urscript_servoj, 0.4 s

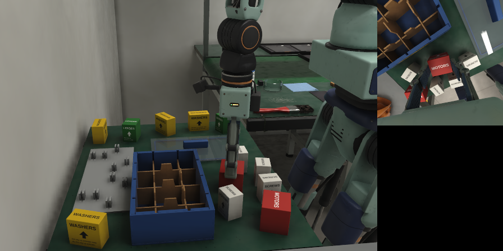R joints -19 42 1 131 -5 7 41, 355 122 829, 0 1 -100, -27 -96 -1, 63. Torso joints 431. Camera 530 822 1217, -10 -92 -39, -99 11 0
servoj([-0.3350, 0.7299, 0.0233, 2.2779, -0.0884, 0.1304, 0.7180])
rq_move(139)
set_torso([0.431])

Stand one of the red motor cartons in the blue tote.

servoj([-0.3515, 0.7304, 0.0123, 2.2747, -0.0870, 0.1365, 0.7248])
rq_move(158)
